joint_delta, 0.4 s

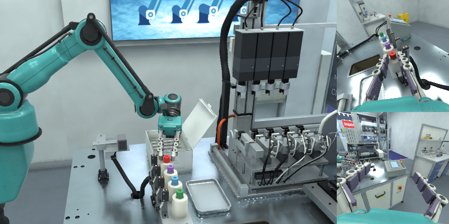R joints 15 5 147 86 75 101, 454 -34 404, 50 86 -7, 85 -50 -17, 116. L joints 88 57 147 70 103 86, 279 691 178, 91 -25 -33, -26 -96 1, 26. Torso joints 198. Camera 1206 514 708, -91 18 -38, 19 98 0

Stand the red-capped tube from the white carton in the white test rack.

R501500500500501500500 L503465478500502499500
